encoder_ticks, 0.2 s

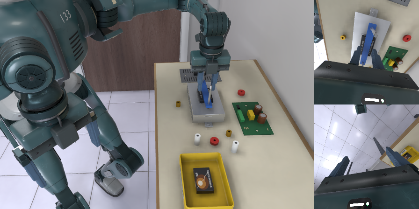R joints 108 42 -90 114 -73 95 -108, 391 -144 946, 0 0 -100, 0 100 0, 110. L joints 79 73 -76 115 88 -94 -5, 394 334 842, 0 0 -100, 73 69 0, 31. Torso joints 269. Base. Camera 710 -232 1325, -52 54 -66, 74 67 -3
3276,2529,1024,3340,1219,3134,821,110,2943,2878,1187,3362,3054,974,1996,31,269,0,0,2048

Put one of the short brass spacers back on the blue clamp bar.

3276,2529,1024,3340,1218,3134,821,110,2988,2849,1221,3337,3093,907,2066,31,269,0,0,2048
